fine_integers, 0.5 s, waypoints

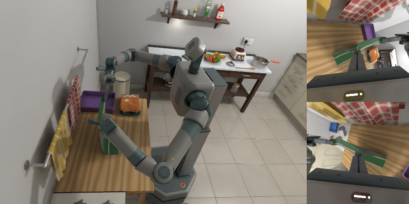R 593 -123 303, 22 68 -70, 7 -72 -69, 2. L 619 122 304, 6 -71 -70, -22 -69 69, 2. Base. Camera 639 980 1238, -26 -72 -65, -96 23 13
59291,-12305,30286,-23625,201,-2937,201,61893,12179,30361,23374,-2314,1868,199,0,0,0

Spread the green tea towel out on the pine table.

63899,-12821,25599,-23517,207,-3161,173,66537,11675,25603,23342,-2322,2075,162,-24,-48,-1
